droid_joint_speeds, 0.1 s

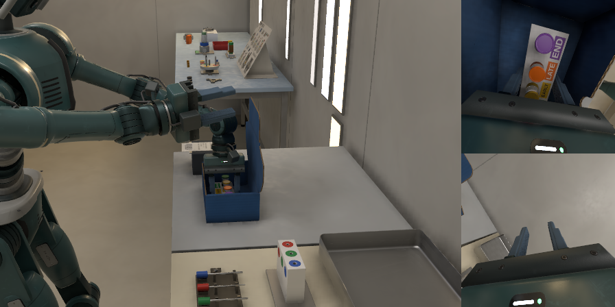R joints -44 102 33 131 -32 -37 46, 518 -263 1235, 95 30 10, -2 -25 97, 40. L joints 63 15 -76 64 71 -77 -45, 540 49 870, 0 -16 -99, -100 1 0, 56. Torso joints 471. Base. Camera 411 -1268 1521, 10 92 -37, 99 -11 0

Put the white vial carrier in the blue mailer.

[0.00, 0.00, 0.00, 0.00, 0.00, 0.00, 0.00, 0.64, -0.02, 0.00, 0.01, -0.02, 0.01, 0.04, -0.03, 0.39, 0.000, 0.000, 0.000, 0.00]
